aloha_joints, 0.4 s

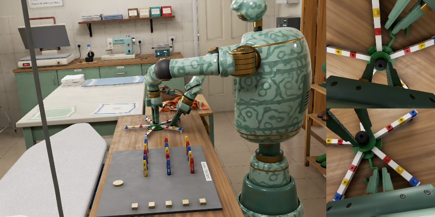R joints 89 11 -116 99 -155 63 -116, 481 40 18, 47 28 -84, 50 -87 0, 10. L joints 93 17 -108 71 118 -85 129, 546 105 47, 1 1 -100, -77 64 0, 29. Torso joints 368. Base. Camera -383 1638 598, 48 -84 -27, -87 -48 -7
[1.622, 0.300, -1.881, 1.244, 2.056, -1.489, 2.247, 0.26, 1.555, 0.193, -2.018, 1.729, -2.710, 1.100, -2.017, 0.09, 0.368, 0.000, 0.000, 0.000]

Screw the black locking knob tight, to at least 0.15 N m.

[1.538, 0.313, -1.747, 1.226, 1.989, -1.594, 1.384, 0.21, 1.554, 0.187, -2.016, 1.721, -2.709, 1.106, -2.013, 0.09, 0.367, 0.000, 0.000, 0.000]
